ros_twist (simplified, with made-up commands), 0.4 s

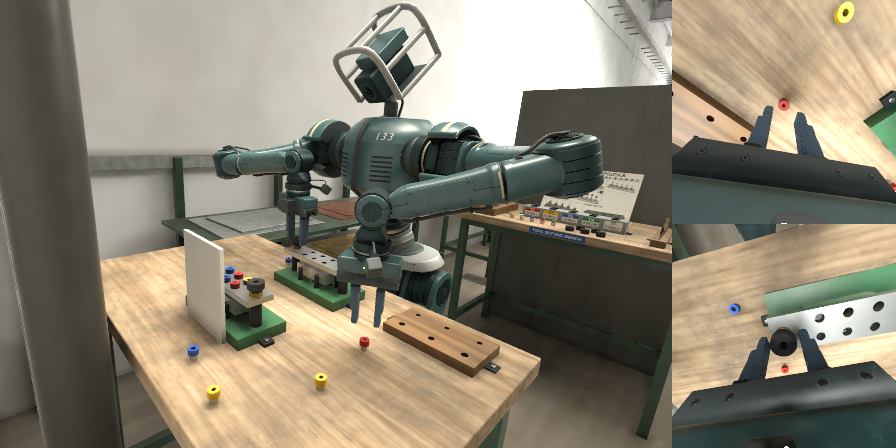R 268 -95 115, 0 0 -100, -2 100 0, 41. L 379 259 70, -1 0 -100, 50 -87 0, 31. Base. Camera 854 651 402, -68 -69 -25, -72 69 5

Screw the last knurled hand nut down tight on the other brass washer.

right_twist: {linear: {x: 0.001, y: 0.000, z: 0.001}, angular: {x: 0.00, y: 0.01, z: 2.06}}
right_gripper: {position: 0.041}
left_twist: {linear: {x: 0.000, y: 0.000, z: 0.000}, angular: {x: 0.00, y: 0.00, z: 0.00}}
left_gripper: {position: 0.031}
cmd_vel: {linear: {x: 0.000, y: 0.000}, angular: {z: 0.000}}
